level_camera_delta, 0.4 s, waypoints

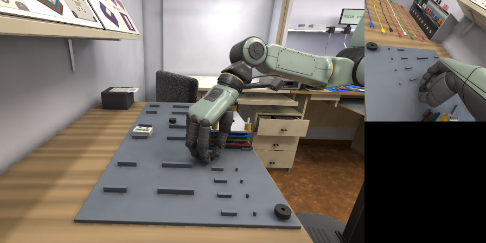R 75 254 453, 0 100 0, -81 0 -59, 20, tips 20 35 149, 31 75 150, 8 73 150, -14 49 80. Base. Camera 281, 1 36 93, 100 -3 0

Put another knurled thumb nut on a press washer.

R500500500500500500482t500509499i500495499m500497499r500500494
